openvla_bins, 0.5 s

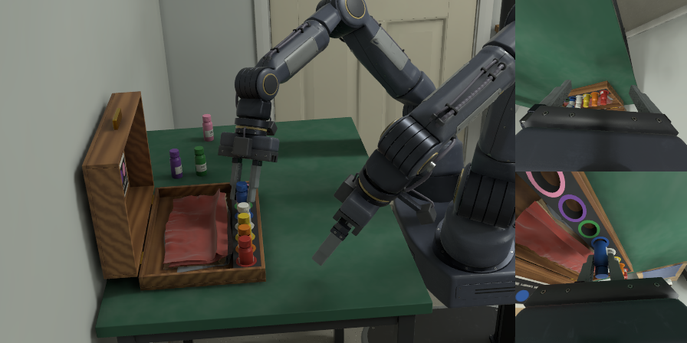R -29 47 1352, -12 99 1, 93 12 -35, 25. L 130 112 1133, -41 67 62, -48 42 -77, 110. Base. Camera 734, -6 -89 -46

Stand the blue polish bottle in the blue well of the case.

128 133 132 128 128 128 50 128 128 128 128 128 128 254 128 128 128
